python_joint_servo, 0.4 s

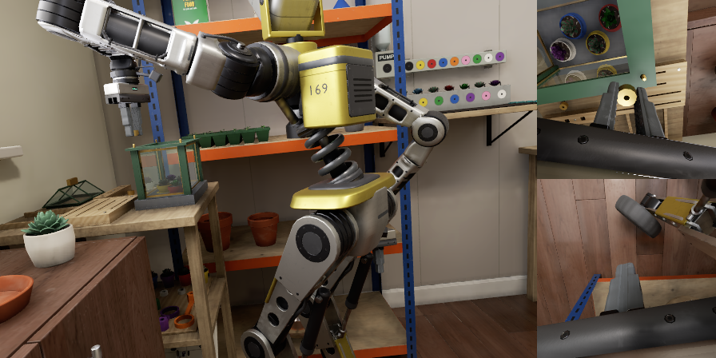R joints -58 10 4 99 -158 48 -150, -24 -270 528, -9 11 -99, 64 77 3, 0. L joints 130 52 -118 109 -67 87 66, 408 240 1035, 1 1 -100, -28 96 1, 21. Torso joints 380. Base. Camera -469 763 1033, 63 -76 -17, -77 -62 -10
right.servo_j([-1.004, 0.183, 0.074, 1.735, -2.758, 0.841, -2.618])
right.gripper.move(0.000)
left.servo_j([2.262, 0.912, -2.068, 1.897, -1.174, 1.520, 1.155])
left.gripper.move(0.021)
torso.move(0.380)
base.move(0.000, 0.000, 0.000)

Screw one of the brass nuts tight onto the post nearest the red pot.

right.servo_j([-1.005, 0.183, 0.075, 1.737, -2.757, 0.842, -2.618])
left.servo_j([2.378, 1.038, -2.077, 2.177, -1.133, 1.535, 1.607])
left.gripper.move(0.011)
